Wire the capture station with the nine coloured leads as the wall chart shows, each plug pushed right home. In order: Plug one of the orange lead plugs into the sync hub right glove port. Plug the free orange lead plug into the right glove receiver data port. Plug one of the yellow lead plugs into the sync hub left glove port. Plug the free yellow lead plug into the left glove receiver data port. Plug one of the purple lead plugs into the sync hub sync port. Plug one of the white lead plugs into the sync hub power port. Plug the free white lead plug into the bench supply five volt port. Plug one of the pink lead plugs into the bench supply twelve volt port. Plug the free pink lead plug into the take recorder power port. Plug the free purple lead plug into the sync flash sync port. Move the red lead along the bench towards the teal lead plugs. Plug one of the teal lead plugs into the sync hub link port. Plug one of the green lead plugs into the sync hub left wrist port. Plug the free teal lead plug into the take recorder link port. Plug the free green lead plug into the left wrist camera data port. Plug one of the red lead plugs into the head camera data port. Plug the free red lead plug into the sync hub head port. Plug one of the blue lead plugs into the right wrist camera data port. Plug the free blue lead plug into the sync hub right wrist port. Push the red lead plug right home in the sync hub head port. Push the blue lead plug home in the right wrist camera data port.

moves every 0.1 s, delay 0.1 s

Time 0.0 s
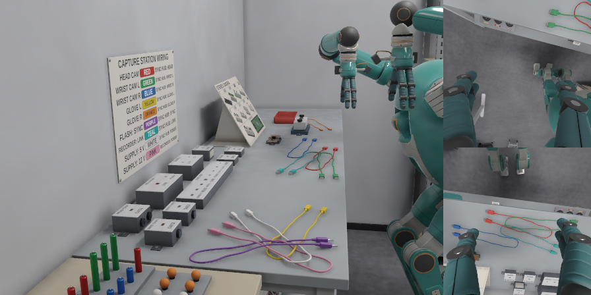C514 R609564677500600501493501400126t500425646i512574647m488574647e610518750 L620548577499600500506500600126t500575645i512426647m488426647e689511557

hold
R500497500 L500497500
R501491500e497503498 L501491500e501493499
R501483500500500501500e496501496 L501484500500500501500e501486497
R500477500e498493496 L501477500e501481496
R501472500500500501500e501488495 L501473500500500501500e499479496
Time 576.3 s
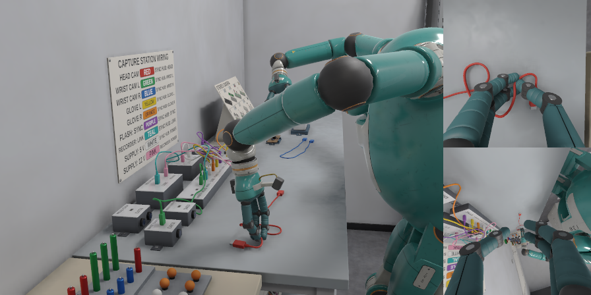C514 R547567665493567426592475469023t500479645i512519647m488519647e624514704 L512611495516598492456500410000t500507644i512493646m488495645e548522451

Lt500521501i500480500
Lt500510500i500490500m500491500
Lt500503500i500497500
Lt500499500
hold
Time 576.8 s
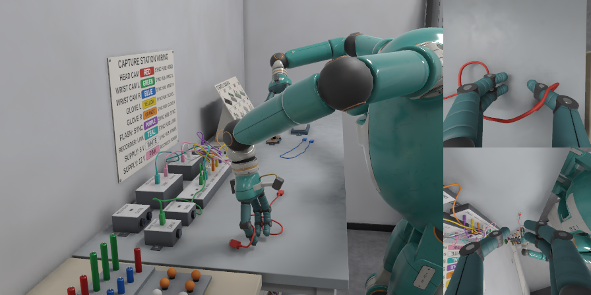C514 R547567665493567426592475469023t500479645i512519647m488519647e624514704 L512611495516598492456500410031t500525645i512477647m488477646e548522451

hold
hold
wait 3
L500498500
L500495500
L500491500
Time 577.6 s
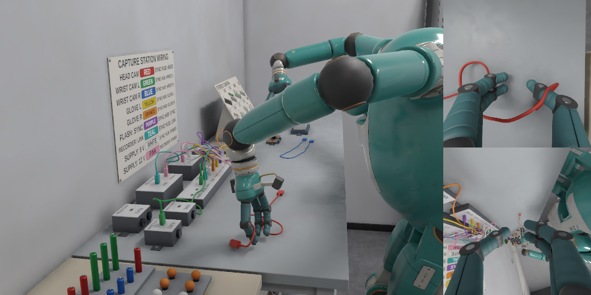C514 R547567665493567426592475469023t500479645i512519647m488519647e624514704 L511610495515599492456500410030t500524645i512477647m488477646e548521451

L500487500
L497482500499502499500
L492477499497504496500
L488473500496505494500
L484470500495507492500
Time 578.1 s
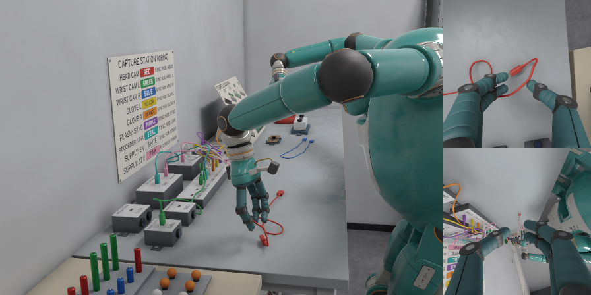C514 R547567665493567426592475469023t500479645i512519647m488519647e624514704 L509600495520597489452500412030t500524645i512477647m488477646e546518453

L485472500495508492500
L488477500496506494500
L492485500497503497500
hold
hold
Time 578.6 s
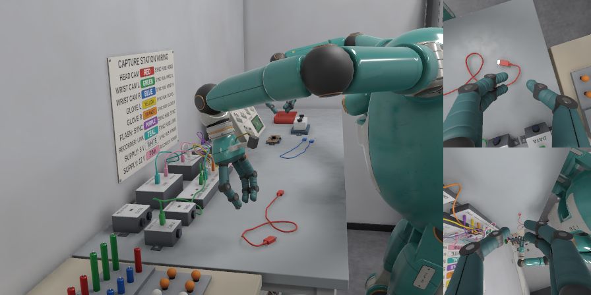C514 R547567665493567426592475469023t500479645i512519647m488519647e624514704 L503589495528594481444500417030t500524645i512477647m488477646e541516459

hold
hold
L499500500499504500500
L497499501498508500500t500496499i500503499m500503499
L494498502498513500500t500498500i500502500m500502500
L492499503497518501500t500496499i500504499m500503499
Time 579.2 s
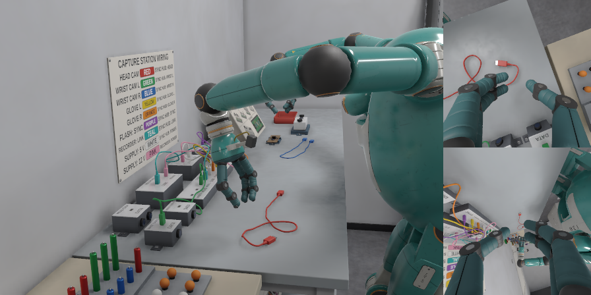C514 R547567665493567426592475469023t500479645i512519647m488519647e624514704 L502589495526594476435498424026t500522645i512479646m488479646e540517460

L490498503496523501500t500500501i500501500m500500501
L489497503495525501500
L489498503495526501500e494495508
L490498503496526501500
L490498503496525501500
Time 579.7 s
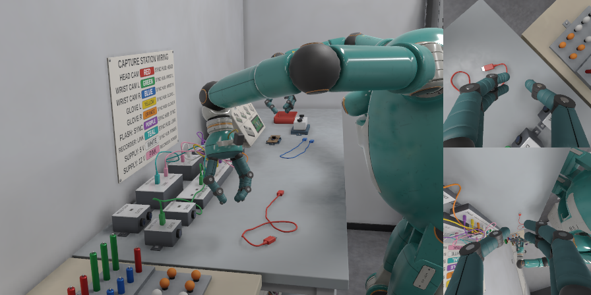C514 R547567665493567426592475469023t500479645i512519647m488519647e624514704 L496588496509591460408493462026t500522646i512480646m488478647e537515465

L490496502496525502500
L490498502495526501500
L490498502496526502500
L490498503497526503500
L490498502497525503500
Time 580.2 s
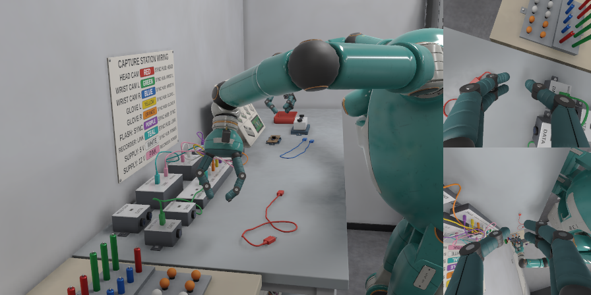C514 R547567665493567426592475469023t500479645i512519647m488519647e624514704 L490586497484588454401488511026t500522646i512480646m488479647e537514464

L490498501498525504500
L490498501499525504500
L490497501499526504500
L491498502499526505500
L491498501499525505500e514493484
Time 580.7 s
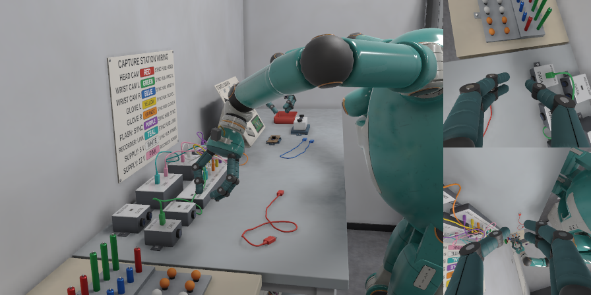C514 R547567665493567426592475469023t500479645i512519647m488519647e624514704 L483585497457584465420483557026t500522646i512480646m488479647e543512457

L490499501499525504500e514492485
L489498501499526504500
L489500501499525504500
L487503502500524504500
L485508503501523504500
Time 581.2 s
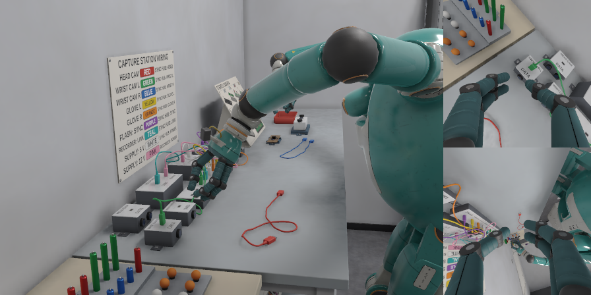C514 R547567665493567426592475469023t500479645i512519647m488519647e624514704 L476585498440579489457480588026t500522646i512480646m488479647e551509449

L483515504501521504500
L481519505501520504500
L481519505502518503500
L483517504502515502500
L488513503501511502500
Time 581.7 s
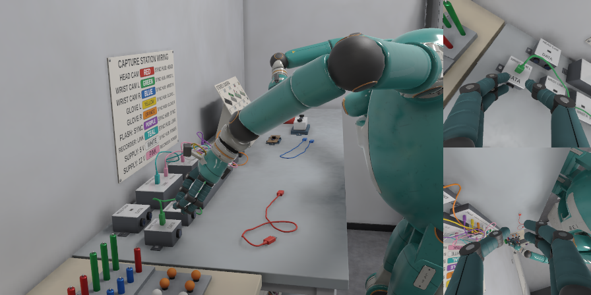C514 R547567665493567426592475469023t500479645i512519647m488519647e624514704 L466594501435575513492477597026t500522646i512480646m488479647e551514449

L493508502501507501500
L497503501
L499501501
hold
hold
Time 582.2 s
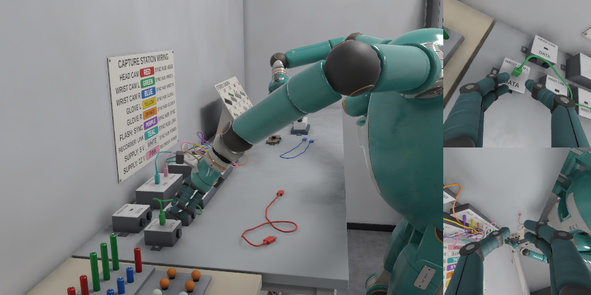C514 R547567665493567426592475469023t500479645i512519647m488519647e624514704 L464596501435574517498476597026t500522646i512480646m488479647e550515449

L497501500502498500500t500499499i500499500m500501499
L495501501504495499500t500495499i500502500m500504499
L493502503505493498500t500498500i500501501m500502500
L492503503506492498500t500496499i500503499m500503499e494503506
L491503503505492498500t500501500i500501500m500500501e494502506
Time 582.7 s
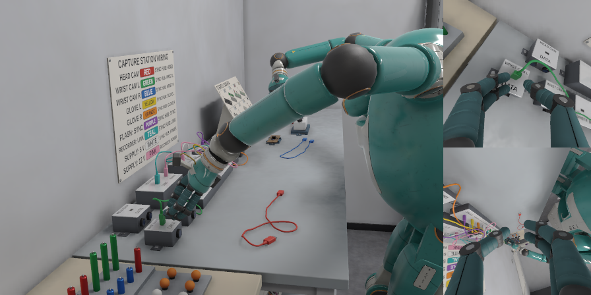C514 R547567665493567426592475469023t500479645i512519647m488519647e624514704 L461597502435574517489469594021t500519645i512481647m488481646e548516451

L491501503504494499500e494503506
L493502503
L495500502
L497500500m500500499
L499500500
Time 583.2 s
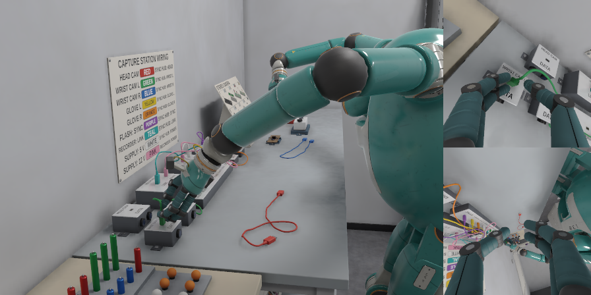C514 R547567665493567426592475469023t500479645i512519647m488519647e624514704 L458597503435574516483466592022t500520645i512481646m488481647e546518453

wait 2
Lt500496500i500505500m500504500
hold
Lt500496500i500505500m500504500
Lt500496500i500505500m500504500
Lt500496500i500505500m500504500
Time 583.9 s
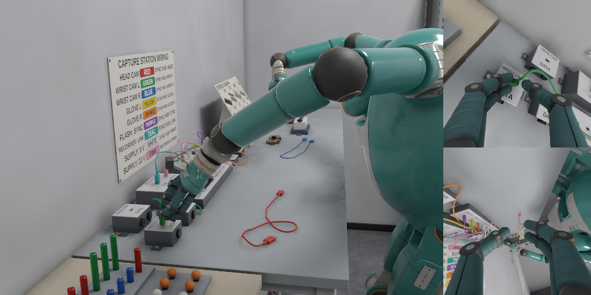C514 R547567665493567426592475469023t500479645i512519647m488519647e624514704 L458597503435574516483466592010t500514645i512488647m488486646e546518453

Lt500496500i500505500m500504500
Lt500496500i500505500m500504500
Lt500496500i500501500m500504500
Lt500496500m500504500
Lt500501500i500499499m500505500
Lm500505500
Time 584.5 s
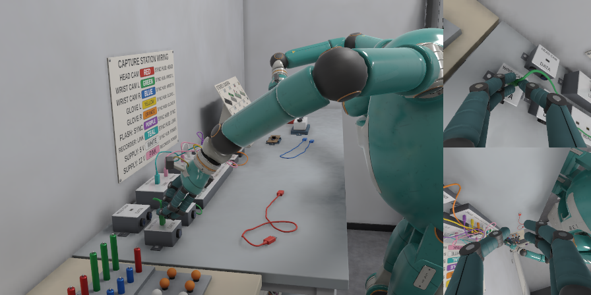C514 R547567665493567426592475469023t500479645i512519647m488519647e624514704 L458597503435574516483466592003t500510646i512490647m488490647e546518453

Lm500506500
Lm500506499
Lm500507499
Lt500498499i500501500m500504498
Lt500493498i500504499m500506497
Lt500490496i500507498m500509496
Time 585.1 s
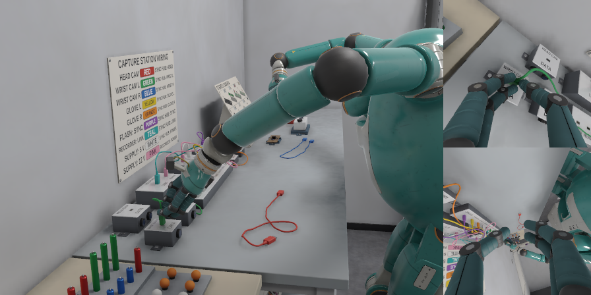C514 R547567665493567426592475469023t500479645i512519647m488519647e624514704 L458598503435574516483466592000t500510645i512490646m488495647e546518453

Lt500490496i500508497m500509496
hold
hold
hold
hold
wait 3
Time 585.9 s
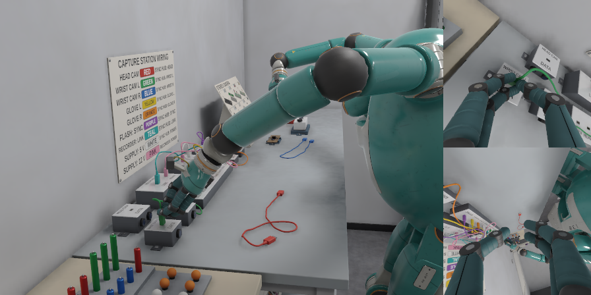C514 R547567665493567426592475469023t500479645i512519647m488519647e624514704 L458598503435574516483466593000t500507644i512490647m488498646e546518453

L498501501
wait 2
Lm500495502
Lm500495501
hold
Li500509496m500495500
L499501501m500495501
Li500510496m500494501
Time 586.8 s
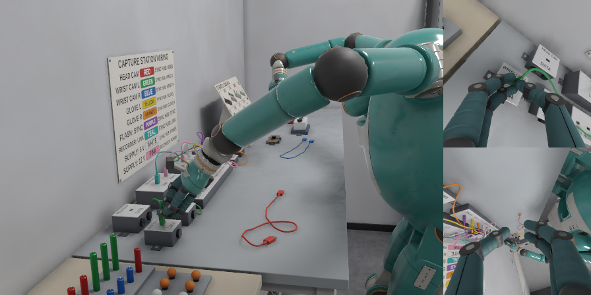C514 R547567665493567426592475469023t500479645i512519647m488519647e624514704 L458598503435574516483466592000t500506643i512489647m488493646e546518453

hold
hold
hold
L499502502499500500500
L499503502498500501500
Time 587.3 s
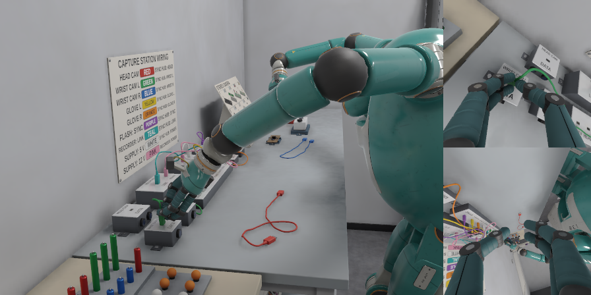C514 R547567665493567426592475469023t500479645i512519647m488519647e624514704 L458598503435574515483467593000t500505643i512489647m488488647e546518453

L499503503498500502500
L499504503498500501500
hold
L500504502499501500500
hold
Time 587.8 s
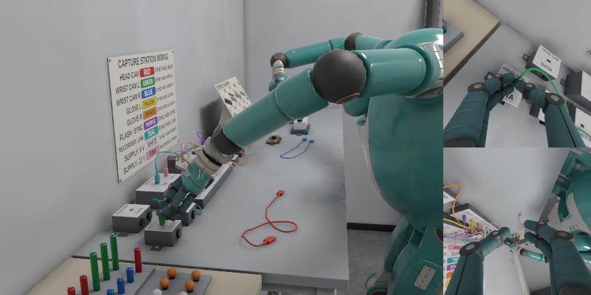C514 R547567665493567426592475469023t500479645i512519647m488519647e624514704 L458598503433573512484470594000t500505643i512488647m488488647e545519454

hold
L499505502499500500500
L499506503498500501500
L500507503497500501500
L500507503497501501500i500507497m500498501
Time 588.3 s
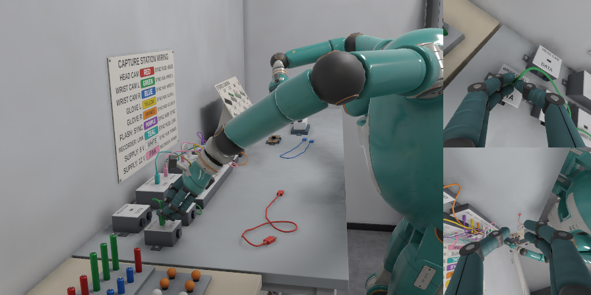C514 R547567665493567426592475469023t500479645i512519647m488519647e624514704 L458598503431572509484473595000t500504643i512488647m488488647e545520454

hold
L499507502
L499507501500500499500
hold
Li500505498
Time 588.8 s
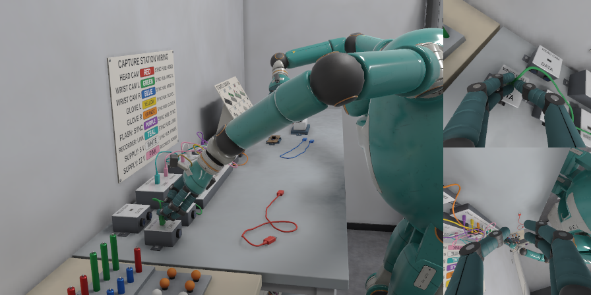C514 R547567665493567426592475469023t500479645i512519647m488519647e624514704 L458598504431572508484474595000t500504642i512488647m488487647e545520454

Lm500496500
hold
L499507501
Lm500496499
Lm500495500
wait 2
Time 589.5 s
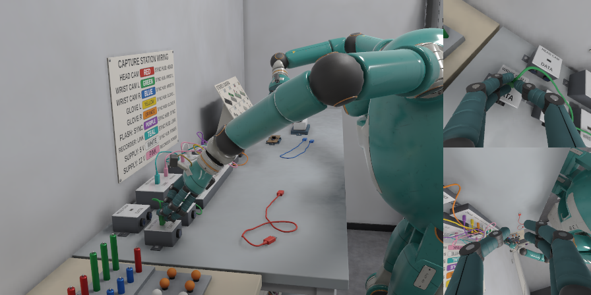C514 R547567665493567426592475469023t500479645i512519647m488519647e624514704 L458598504431572508484474595003t500503642i512487647m488480647e544520454

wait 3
L499508501
L499510501
L500511501
L500513501
hold
Lt500498499i500505498
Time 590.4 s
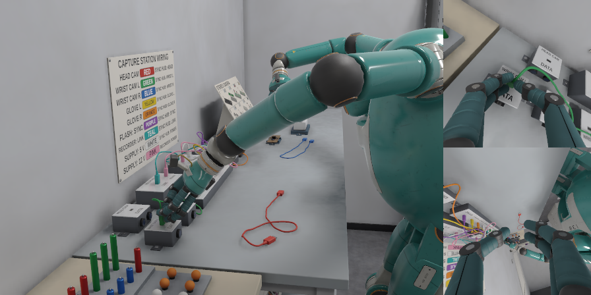C514 R548567665493567426592475469023t500479645i512519647m488519647e624514704 L458598504430571508484474595003t500503641i512486647m488479647e544521455

hold
Li500505499
L500512500t500498500
L500509500
L500506500
L500502500
L500499500500500497500
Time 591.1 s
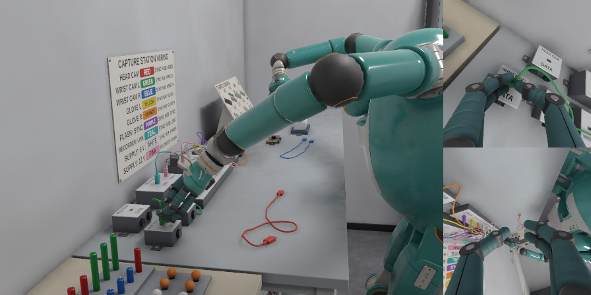C514 R547567665493567426592475469023t500479645i512519647m488519647e624514704 L458598504431572508484474595003t500503642i512486647m488479647e544520454

L499498500501501494500
L499498499502501491500
L499497498502500490500
L499498498501500490500
L499499498501501491500
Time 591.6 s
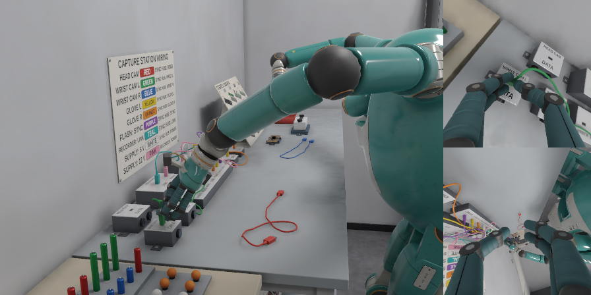C514 R547567665493567426592475469023t500479645i512519647m488519647e625514704 L458597503443581511481474595003t500503642i512487647m488479647e543516456

L499499498501501493500i500504499
L499499499501500496500
hold
L500501499
Li500503499e499497502
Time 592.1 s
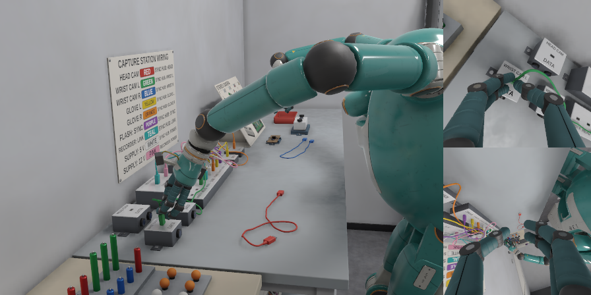C514 R547567665493567426592475469023t500479645i512519647m488519647e624514704 L458596503448585513480473594002t500502642i512488647m488479647e542515457

hold
Li500504499
Lt500508503i500502500m500498500
Lt500509503i500503500
Lt500509503i500504499
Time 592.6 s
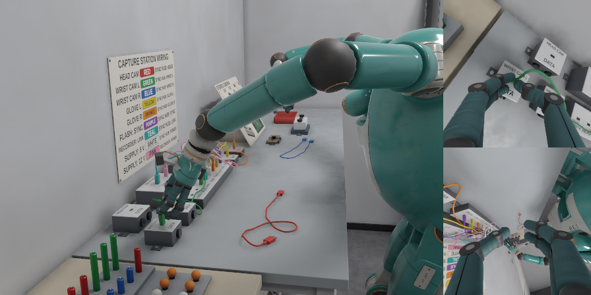C514 R547567665493567426592475469023t500479645i512519647m488519647e624514704 L458596503448585513480473594007t500508644i512490647m488478647e542514458

Lt500508502i500502500
Lt500502500i500500499m500500499
Lt500499500i500499500
Lt500497499
hold
hold
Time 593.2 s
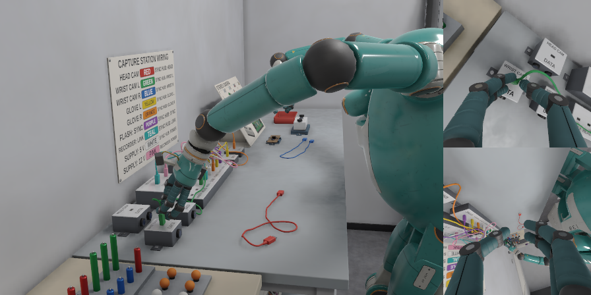C514 R547567665493567426592475469023t500479645i512519647m488519647e624514704 L458597503448585513480473594010t500511645i512491647m488478646e542514458

hold
L500502500496500501500
L499502500493500503500
L499503500495500502500t500501500
L500504500
L501504500
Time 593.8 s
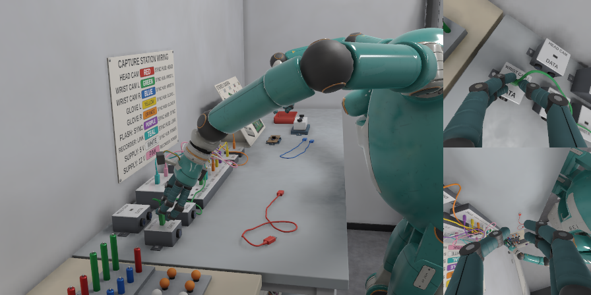C514 R547567665493567426592475469023t500479645i512519647m488519647e624514704 L457598503447584507480479596010t500511645i512491647m488478646e541515459

L501503500t500500501
L502503500
L502503499i500499500
Lt500499501
L501503499i500498501
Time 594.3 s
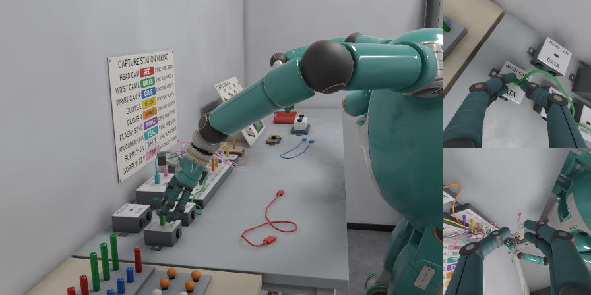C514 R547567665493567426592475469023t500479645i512519647m488519647e624514704 L458598503446584507480479596011t500512646i512490646m488478646e541515459

Lt500498500i500497501
Lt500498499
Lt500500499i500501500
L500502499501500499500t500501498
L500500498502500499500i500504499
L500498499503500499500
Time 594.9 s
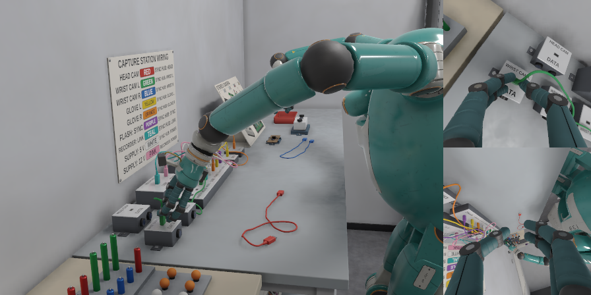C514 R547567665493567426592475469023t500479645i512519647m488519647e624514704 L458598503447584509480478595012t500513644i512491647m488478646e542515458

L500497499503500499500t500498499i500503499
Lt500498500
L499499500t500498501i500499500
Lt500497502i500498500
Li500497500
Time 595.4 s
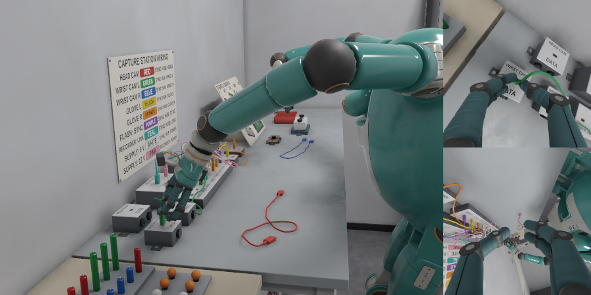C514 R547567665493567426592475469023t500479645i512519647m488519647e624514704 L458597502448584511480475595010t500511645i512491646m488478646e542514458

Lt500497501i500504497
Lt500496501i500506498
Lt500497500
Lt500497499i500507498
Lt500498497i500510496
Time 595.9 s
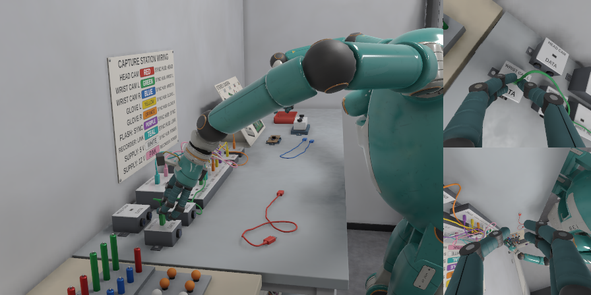C514 R547567665493567426592475469023t500479645i512519647m488519647e624514704 L458597503447584511480475595007t500509647i512492646m488478646e542514458

Lt500499496i500513494
Lt500499495i500515493
Lt500497495i500514492
Lt500494496
hold
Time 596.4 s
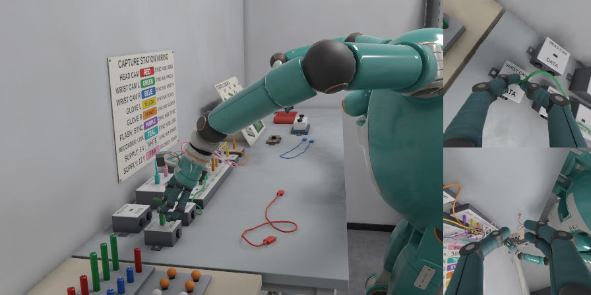C514 R547567665493567426592475469023t500479645i512519647m488519647e624514704 L458598502448585511480476595008t500513644i512498643m488478646e542514458

hold
L501499500502500500500
L501500499503500499500
L501501498503500498500
L500502498504500498500
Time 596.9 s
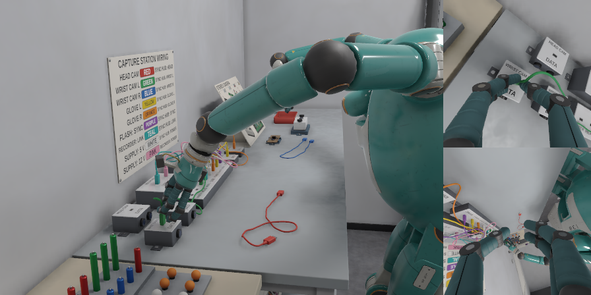C514 R547567665493567426592475469023t500479645i512519647m488519647e624514704 L458598502449585514480472594008t500513644i512498643m488478646e543515457

L501503498504500498500
L501504498503500499500i500496502
Li500493503
Li500491504
Li500493504
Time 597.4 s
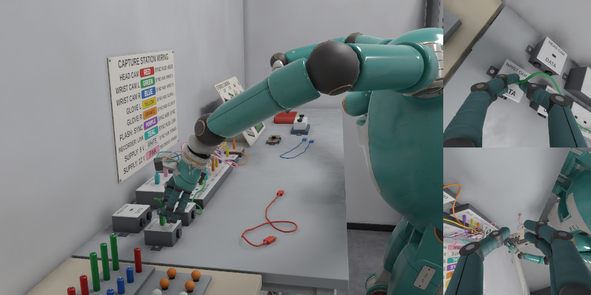C514 R547567665493567426592475469023t500479645i512519647m488519647e624514704 L458598502449584518480468593007t500511643i512495644m488478646e543515456

Lt500495499
Lt500496500i500495504
L501506500
L501508500
L501510500499500499500
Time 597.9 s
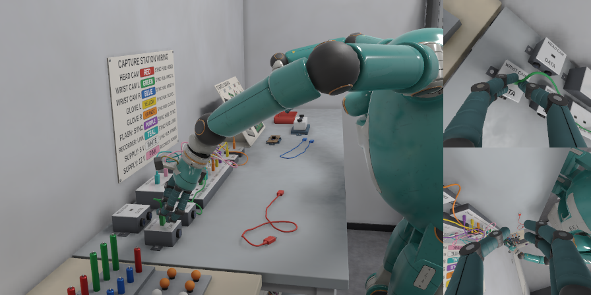C514 R547567665493567426592475469023t500479645i512519647m488519647e624514704 L458598502449584518480468592007t500510644i512495645m488478646e543515456

L502512499
L502514499i500501499
L502515499498500498500
Li500500499
Li500499501
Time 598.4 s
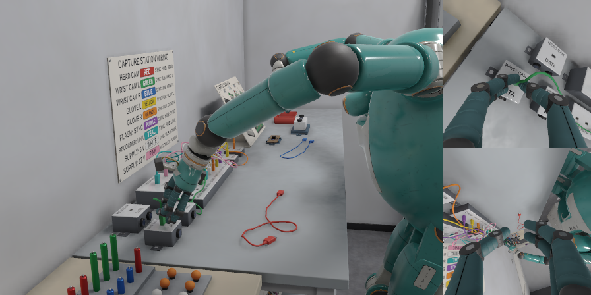C514 R547567665493567426592475469023t500479645i512519647m488519647e624514704 L458598502448584517480469593007t500511644i512496643m488478646e543516457

Li500498502
Li500498503
hold
L503513498501500497500
L503513498503500497500
L503513498503499496500
L503513498502499496500
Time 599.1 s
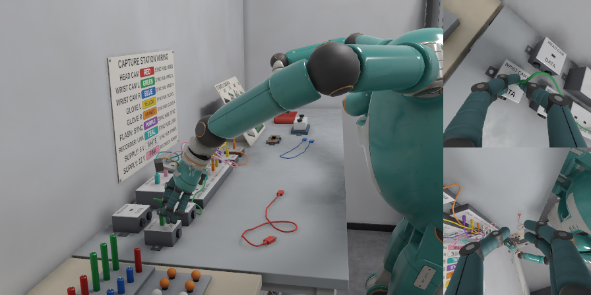C514 R547567665493567426592475469023t500479645i512519647m488519647e624514704 L458598502449583520480466592007t500512645i512497643m488478646e544516456

L503513499501500497500
hold
hold
L502511499t500512501i500478504m500501500
L502508499t500514501i500474504
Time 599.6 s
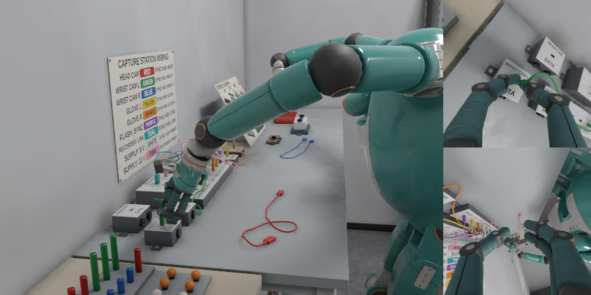C514 R547567665493567426592475469023t500479645i512519647m488519647e624514704 L458598502449583522479464591008t500512645i512498643m488478646e544516456

L502505500t500514501i500470505
L502501499t500504500i500469506
L501501498t500498500i500471506
L499498499i500490503
L500496501i500507500
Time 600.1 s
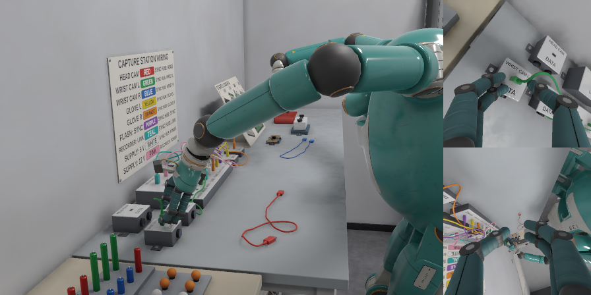C514 R547567665493567426592475469023t500479645i512519647m488519647e624514704 L458598502451584521479465591034t500524646i512466647m488478646e544516456

L501498501i500513499
hold
hold
L504501498
L508499497
